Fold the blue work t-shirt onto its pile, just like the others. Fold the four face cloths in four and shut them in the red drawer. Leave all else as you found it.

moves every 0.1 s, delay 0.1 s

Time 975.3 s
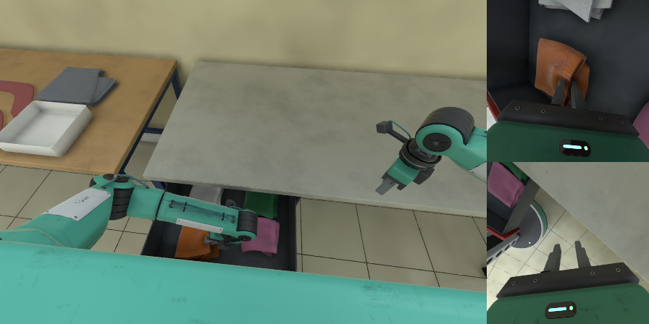C554 R594630317500600500574500567029e655584247 L467704305439579501579561498014e416625309 E506554

L501498499500500499509
L506498499500500497500
L510497500500500495500
L515497500500500494500
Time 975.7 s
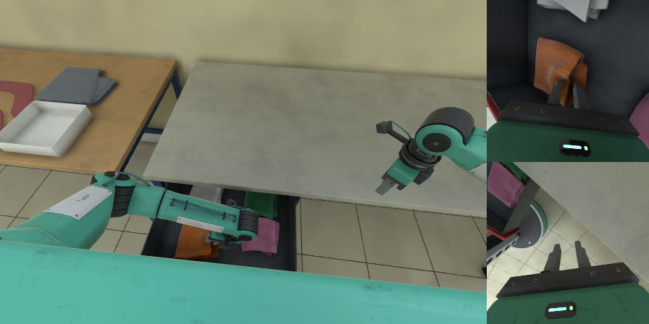C554 R594630317500600500574500567029e655584247 L470704305442581501581558498023e417624311 E506554

L518496499500500494500
L517496498500500494500
L514494499500500493503
L508490500500500490500
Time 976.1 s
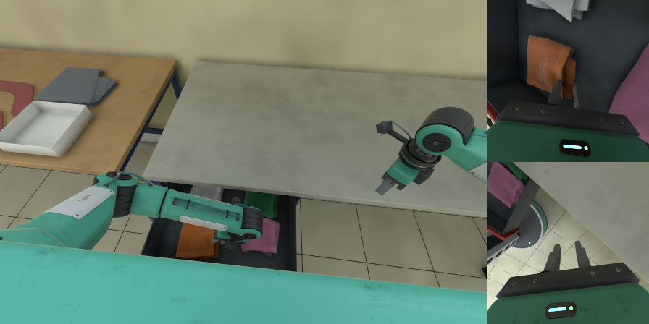C554 R594630317500600500574500567029e655584247 L477702304449586501586551498026e418625311 E506554

L503485500500500487500
L500479499500500486500
L500474499500500486500e471485503
L500472500500500486500
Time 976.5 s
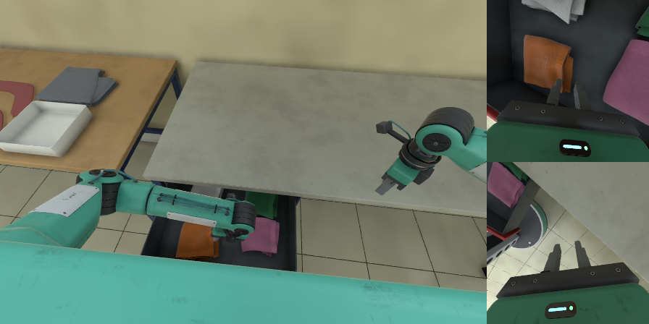C554 R594630317500600500574500567029e655584247 L478694304466594501594534498026e407620311 E506554

L499472500500501486503
L496475500499504488500
L493477501499507491500
L487479501499508493500
